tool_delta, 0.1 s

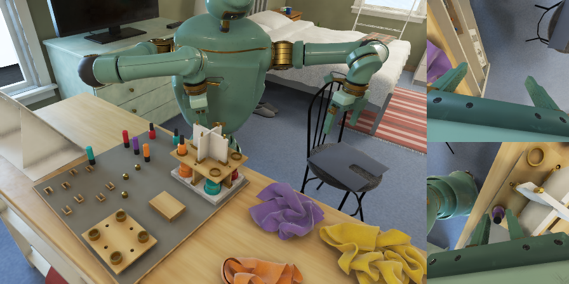R -6 473 752, 21 98 2, 9 0 -100, 30. L 430 460 761, 0 100 0, 88 0 48, 110. Camera 634, 3 58 81, 100 -5 0

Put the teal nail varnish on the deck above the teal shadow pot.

R502497476501501497500 L500500500500500500500
